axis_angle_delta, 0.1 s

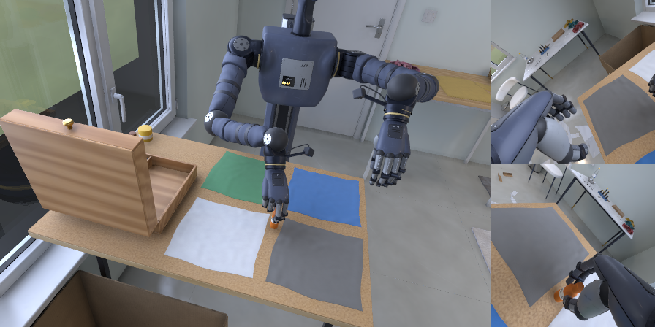R 673 -62 879, 0 0 -100, 99 13 0, 17, tips 15 31 124, 23 63 125, 6 64 125, -10 41 58, -21 40 53. L 702 160 1083, 0 0 -100, -98 21 0, 56, tips 15 -12 124, 21 -82 126, 4 -82 125, -12 -83 122, -28 -85 109. Base. Camera 1401 -193 1569, -81 2 -58, -4 99 9

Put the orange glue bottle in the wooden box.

right position: 0.0 0.0 1.8; rotation: 0.48 -0.78 0.39 0.1; gripper: 0.1; thumb: 0.0 0.9 -0.3; index: -0.1 -0.4 -0.1; middle: 0.0 -0.6 -0.2; ring: -0.1 0.1 -0.1; little: 0.0 0.0 0.0
left position: 0.0 0.0 0.0; gripper: 5.6; thumb: 0.0 0.1 0.0; index: 0.0 0.0 0.0; middle: 0.0 0.0 0.0; ring: 0.0 0.0 0.0; little: 0.0 -0.1 0.0
base: 0.0 0.0 0.0
